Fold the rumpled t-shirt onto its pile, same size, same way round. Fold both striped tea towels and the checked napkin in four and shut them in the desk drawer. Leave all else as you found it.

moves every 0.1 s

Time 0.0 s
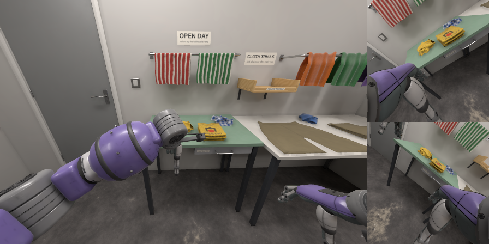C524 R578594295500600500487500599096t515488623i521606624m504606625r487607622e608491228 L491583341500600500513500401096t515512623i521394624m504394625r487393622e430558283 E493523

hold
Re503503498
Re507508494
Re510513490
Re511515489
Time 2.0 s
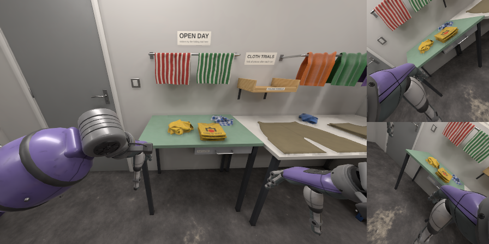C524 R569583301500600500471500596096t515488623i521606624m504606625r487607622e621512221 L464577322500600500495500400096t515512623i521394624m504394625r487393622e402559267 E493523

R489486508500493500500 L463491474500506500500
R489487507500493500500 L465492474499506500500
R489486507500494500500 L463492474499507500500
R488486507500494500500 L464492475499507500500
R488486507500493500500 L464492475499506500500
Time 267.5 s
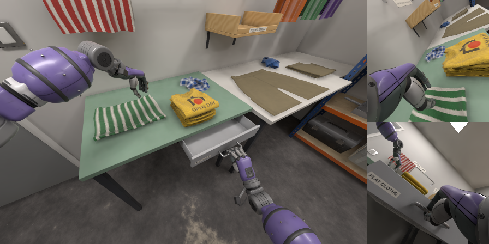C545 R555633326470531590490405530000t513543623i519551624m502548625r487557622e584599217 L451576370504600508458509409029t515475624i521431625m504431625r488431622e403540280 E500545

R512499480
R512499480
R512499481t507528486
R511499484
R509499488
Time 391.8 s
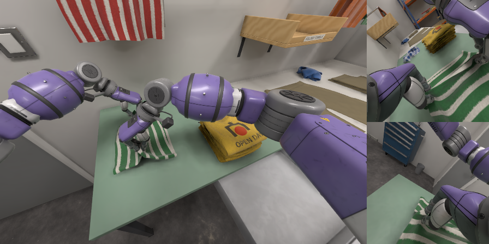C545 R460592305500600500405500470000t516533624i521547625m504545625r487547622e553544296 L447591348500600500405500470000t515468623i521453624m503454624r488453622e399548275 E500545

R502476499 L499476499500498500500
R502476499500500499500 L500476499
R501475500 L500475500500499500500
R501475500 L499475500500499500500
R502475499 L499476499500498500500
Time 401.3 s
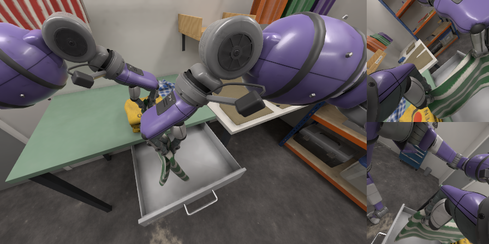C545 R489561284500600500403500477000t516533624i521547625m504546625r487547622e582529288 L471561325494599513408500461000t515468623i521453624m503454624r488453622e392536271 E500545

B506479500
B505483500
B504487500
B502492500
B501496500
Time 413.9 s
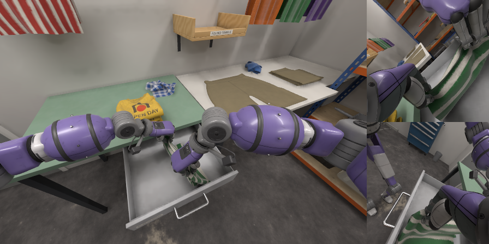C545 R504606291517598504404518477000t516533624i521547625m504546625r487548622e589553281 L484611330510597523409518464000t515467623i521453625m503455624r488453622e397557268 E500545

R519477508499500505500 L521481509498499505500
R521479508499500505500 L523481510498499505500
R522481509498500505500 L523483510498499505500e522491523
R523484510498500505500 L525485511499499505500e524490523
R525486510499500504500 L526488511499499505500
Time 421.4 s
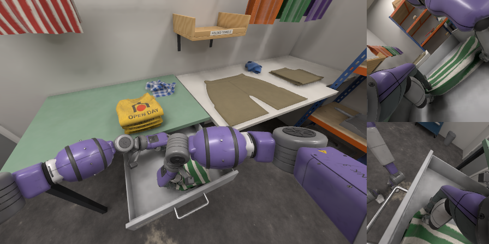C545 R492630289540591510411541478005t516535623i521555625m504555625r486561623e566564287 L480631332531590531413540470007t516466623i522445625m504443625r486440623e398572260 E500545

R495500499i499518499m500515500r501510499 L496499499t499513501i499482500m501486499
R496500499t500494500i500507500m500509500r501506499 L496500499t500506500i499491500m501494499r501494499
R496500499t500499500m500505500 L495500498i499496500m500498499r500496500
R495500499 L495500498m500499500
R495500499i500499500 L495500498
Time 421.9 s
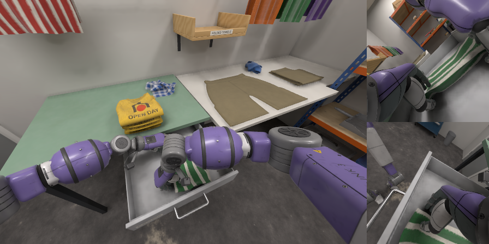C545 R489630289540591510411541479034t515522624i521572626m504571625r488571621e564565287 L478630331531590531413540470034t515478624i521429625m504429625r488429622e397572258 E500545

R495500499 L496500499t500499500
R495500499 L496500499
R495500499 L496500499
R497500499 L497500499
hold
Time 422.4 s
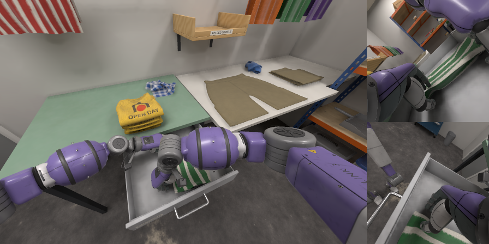C545 R487630288540591510411541479034t515522624i521571625m504571625r488572621e561565288 L476630331531590531413540470033t515477624i521429625m504429625r488429622e396572257 E500545

hold
R497497498 L496497497
R493493497 L493493495
R491487496500500502500 L490487493499500501500e488484498
R491482496499500504500 L491482492499500502500
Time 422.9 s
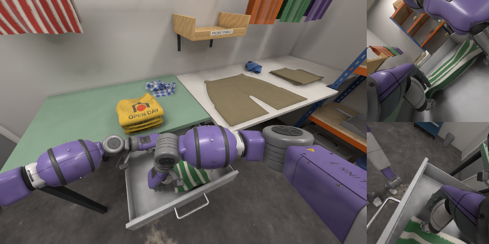C545 R484627287538592510411539478034t515523624i521571625m504571625r488572621e560564288 L473627329530590531413539470033t515477624i521429625m504429625r488429622e393569255 E500545

R494479497498500505500 L493479492499499503500
R496477498498500506500 L496477492498499504500
R497477499499500507500 L497476493498499504500
R496476499499500507500 L496476493498499504500
R496477498498501506500e507489503 L495478492498500504500
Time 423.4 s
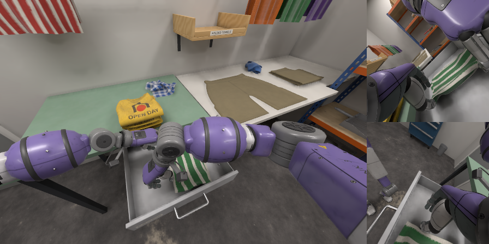C545 R482616286528596507407529477034t515523624i521571625m504571625r488572621e563561289 L470616325524593529411533467033t515477624i521429625m504429625r488429622e387556256 E500545

R496477498498500506500e506490503 L495477492497500504500
R496478498498500506500 L495477493497499504500
R497477498498500506500 L494477493498499504500e493484496
R497477498499500506500 L493477493498499504500e494484496
R496478499499500506500 L493478494498500504500e494487495
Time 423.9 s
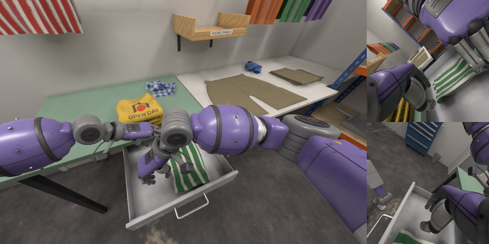C545 R479603285516599504404517477034t515523624i521571625m504571625r488572621e567557290 L466603320515596525409524465033t515477624i521429625m504429625r488429622e383548253 E500545

R497483499498500505500 L495483495498500503500e496490497
R498488499499500503500 L496487496499500503500
R499493499 L498493498
hold
hold
hold
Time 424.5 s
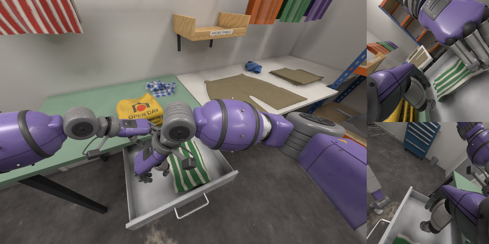C545 R478598284513599503404513477034t515523624i521571625m504571625r488572621e568556290 L464598319512596524409520465033t515477624i521429625m504429625r488429622e381544252 E500545

R505502503500500501500 L505501502499499500500
R510504505 L510502505499499501500
R517506507499500502500 L516505509499500503500
R521507509499499502500 L520507511498500504500
R523509510499499503500 L523509511498499504500
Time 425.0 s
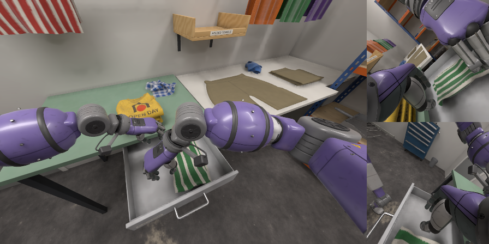C545 R484600287510599502403510476034t515523624i521571625m504571625r488572621e575557287 L471600322509597522408516464033t515477624i521429625m504429625r488429622e386547259 E500545

R522510510 L522510510498499503500
R521512510499499502500 L521511510498499503500
R521513510499499503500 L521512511497499504500
R521513509 L521513510498500504500
R521514509500500502500 L521514510498500504500
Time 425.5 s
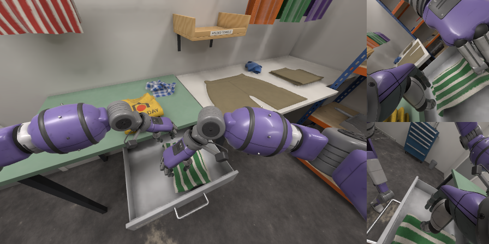C545 R496606292505600501403506475034t515523624i521571625m504571625r488572621e586559280 L482606328502598517408509462033t515477624i521429625m504429625r488429622e396552271 E500545

R519515508499499503500 L520515509498499504500
R518516508499499503500 L520515510498499504500
R517516508499499503500 L519516509498499504500
R518516508 L519516509498499503500e523504515
R517517507500500501500 L518517509
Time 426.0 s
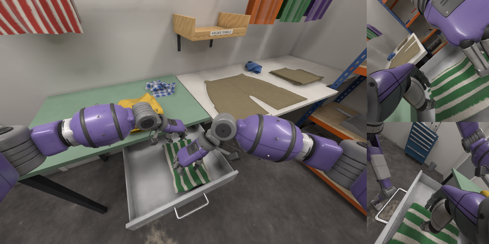C545 R505615296500600500404500473034t515523624i521571625m504571625r488572621e593562274 L492615332495599513408500460033t515477624i521429625m504429625r488429622e409556280 E500545

R515517507 L517517509
R514519506 L516519508
R512520505 L513520507
R508523503e500505497 L509522504
R504524502 L505524502
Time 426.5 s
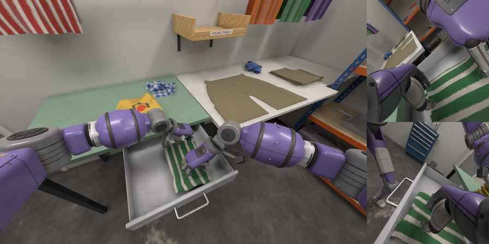C545 R512624299500600500404500474034t515523624i521571625m504571625r488572621e595565270 L499624336495599513408500460033t515477624i521429625m504429625r488429622e418561283 E500545

R501520501 L501520501500500500500
R500515499 L500514500
R500508499 L500507500
L500503500
hold
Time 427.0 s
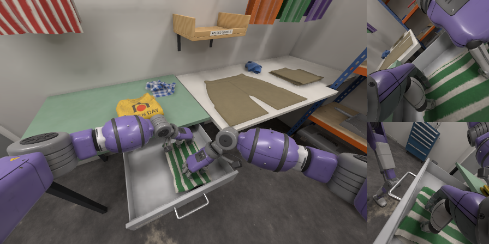C545 R512632299500600500404500474034t515523624i521571625m504571625r488572621e594567269 L500632336495599513408500460033t515477624i521429625m504429625r488429622e420564282 E500545

hold
R500502501 L500502500
R500503501 L500503500
R500503500 L500503500
hold
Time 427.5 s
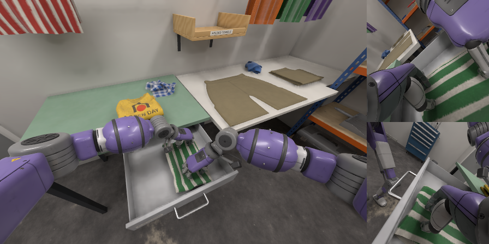C545 R512633299500600500404500474033t515523624i521571625m504571625r488572621e594568269 L500633336495599513408500460033t515477624i521429625m504429625r488429622e420565282 E500545

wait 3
R500502500 L500502500
R500503500 L500504500
R499503500
hold
R500502500
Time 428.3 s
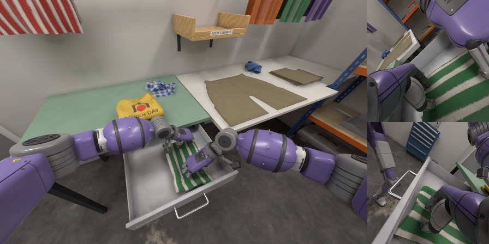C545 R512633300500600500404500474034t515522624i521571625m504571625r488572621e594568269 L500633337495599513408501460033t515477624i521430625m504429625r488429622e421565282 E500545

Li501499501
hold
R502502501 L501502501
R504502502 L503502502
R507502504t500500501 L505502503
R510502505 L507502504
R511502505 L508502504i500497500
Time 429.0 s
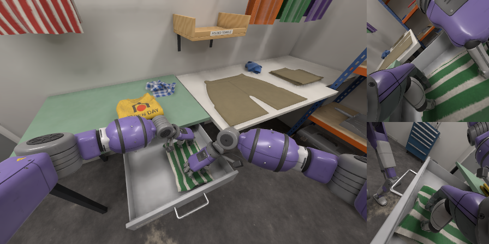C545 R514633301500600500404500474031t515525624i521571625m504571625r488572621e595567269 L502633338495599513408501460032t515477624i521431625m504429625r488429622e423565283 E500545

R511502505t500497501 L507502504
R511502506 L507502504
R511502506t500496500 L508502504i500496501
R511502505t500496500 L508502505
R511502505 L508501505
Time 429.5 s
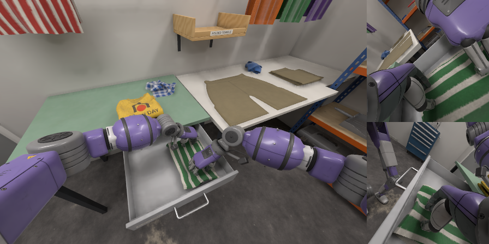C545 R520633304500600500404500474032t515524625i521571625m504571625r488572621e596567268 L506633340495599513408501460033t515477624i521429625m504429625r488429622e427566285 E500545

R511502506 L507502504
R510502506t500497500 L507502504
R509502504t500497500 L506502503
R507501503 L504502503
R504501502
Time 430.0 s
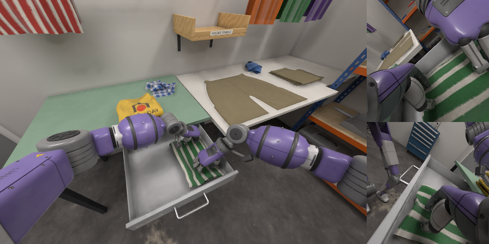C545 R524633306500600500404500474034t515522624i521571625m504571625r488572621e598566267 L509633342495599513408501460033t515477624i521429625m504429625r488429622e431566286 E500545

L501502501
hold
hold
R501494500 L500495499
R501486499 L501487498e496491503
R500476499t500500501 L501476497i501500500e493486505
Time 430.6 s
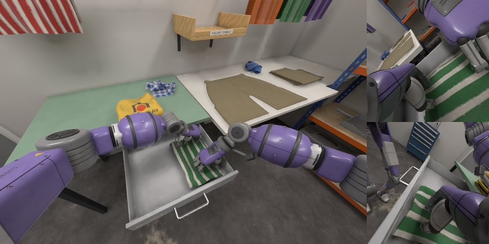C545 R525630306500600500404500474035t515521624i521571625m504571625r488572621e599565266 L509631341495599513408500460034t515477624i521427626m504429625r488429622e430564286 E500545

R500470498t500502500e507485502 L500469496i500502499
R499467497e508483502 L497467494
R499468497 L494468491
R497469497 L491468490
R497470497 L488469488
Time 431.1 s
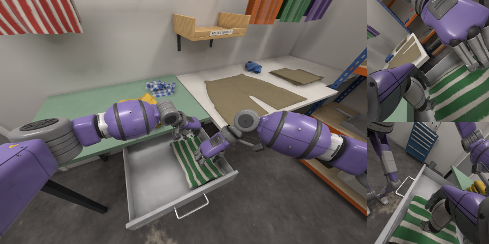C545 R524614304500600500404500474033t515523625i521571625m504571625r488572621e602557267 L507614338495599513408500460033t515477624i521429625m504429625r488429622e423556287 E500545

R496472496 L486472488
R495473496500501500500 L484473488500498500500
R495475495500504500500 L481475488500495499500
R494477495499507500500 L479477487500491499500
R494479496499508500500 L477479487500490499500
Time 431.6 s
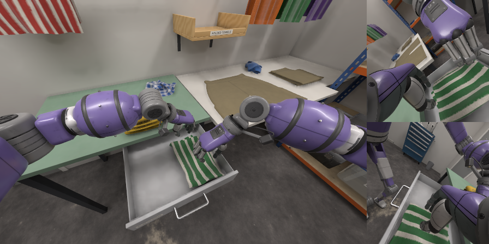C545 R522601302500600500403500477033t515523624i521571625m504571625r488572621e604552268 L499601332495599513411501455033t515477624i521429625m504429625r488429622e411551283 E500545

R493482496500508500500 L475481487500491499500e476489487
R493483495500508500500 L473483486500491499500e474489484
R493486495500507500500 L474487485500491499500e476492483
R494490497500506500500 L479491488500493499500
R496494498500504500500e501494501 L485494491500495500500
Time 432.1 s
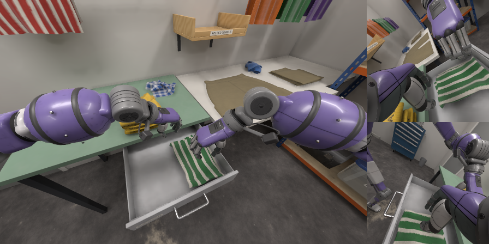C545 R518592300501600500400501492033t515523624i521571625m504571625r488572621e605549268 L485592324495599513420504440033t515477624i521429625m504429625r488429622e398546275 E500545

R498497499 L491497495
hold
hold
R500500500
R500499500500501501500t500497500i500503500m500503500r500503500 L500499500500500499500t500504500i500496500m500496500r500496500
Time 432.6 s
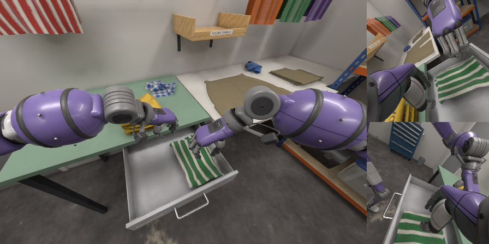C545 R518591300500600500400500494033t515523624i521571625m504571625r488572621e605548268 L483591322494599513421504438033t515477624i521429625m504429625r488429622e397546273 E500545

R501496504500503502500t500491500i500509500m500508500r500508500 L499496501500498498500t500510500i500491500m500491500r500491500
R502493508501507503500t500486500i500514500m500513500r500513500 L497493502501496498500t500515500i500486500m500486500r500487500
R503489513502511504500t500485500i500515500m500514500r500515500 L494489504502495497500t500514500i500486500m500486500r500486500
R504486516502514505500r500510500 L492486505503493495500
R505483518503516506500 L491484505503492494500
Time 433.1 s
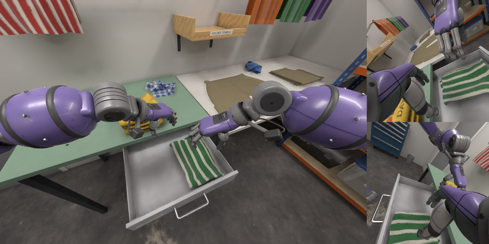C545 R519587305495600502401494509065t515507625i521588626m504587625r488588622e608547265 L481586324499599515427510433066t515493624i521412625m504412625r488412622e394545271 E500545

R505483518503516507500i500501500 L492484504503492494500t500502500
R506484518503515507500 L493483504503493494500
R506484518502515507500 L493483505503493494500
R505483517502516506500 L493483506503492495500
R505483516503516506500 L493483505503492495500
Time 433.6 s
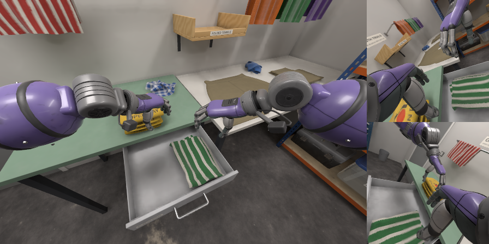C545 R521578314484598510409482536069t515505625i521589626m504588625r488589621e611545261 L477577327507598521439521424069t515495624i521411625m504411625r488411622e390544267 E500545

R506482516503516506500 L494482505503492494500
R507482516503516507500 L494483505503492494500
R507482516503516507500 L495483505503492494500
R507483515503515506500 L495482505504492494500
R506483514503515506500 L496482505504492495500
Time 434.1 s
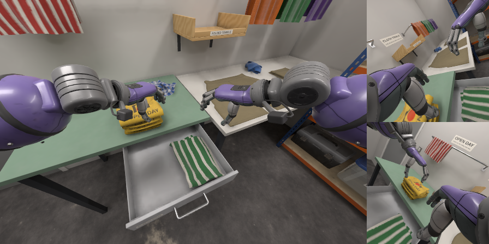C545 R524567324477595522428468561069t515505625i521589626m504588625r488589621e614543258 L474567330514594530455533417069t515495624i521411625m504411625r488411622e388543264 E500545

R506482513505515506500e503495496 L496483505505492496500e498495499
R507483513507514505500 L497482504508492497500
R508483512509514504500 L497481504510492497500
R507482513509514504500 L498482504510491497500
R507482512509513505500 L498483504510491498500
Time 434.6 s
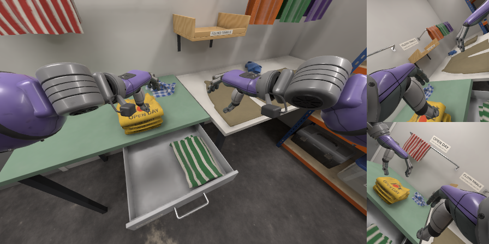C545 R528557332477588540449453572069t515505625i521589626m504588625r488589621e615542256 L472557333514588546470548417069t515495624i521411625m504411625r488411622e388542264 E500545

R507482512510513505500 L498482504510491498500
R508481512510514504500 L498481504510491498500
R507482512510514504500 L499482504510491498500
R507482511510513504500 L499482505510491498500
R508481511510514505500 L499481505510491498500
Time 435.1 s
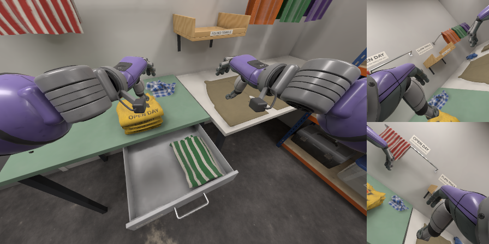C545 R532547339482577561471437572069t515505625i521589626m504588625r488589621e613546258 L471547336508577563486563424069t515495624i521411625m504411625r488411622e392544268 E500545

R508481511510514505500 L500481504510492498500e510500511
R508481511510514504500e492505511 L500481504510491498500e510500512
R508482511509513504500 L500482505510491498500e513501513
R506484509508510503500 L500485504508493498500e510501510
R505489506505508502500 L500490503506495498500
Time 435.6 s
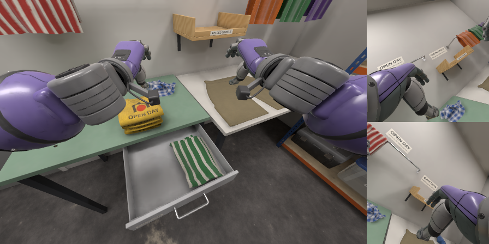C545 R537537344492566575492425565069t515505625i521589626m504588625r488589621e609548263 L471537338501566575499575434069t515495624i521411625m504411625r488411622e397544274 E500545

R502494502503505501500 L500494501
R501498501 L500498500501499500500
hold
R500500500 L501500500
hold
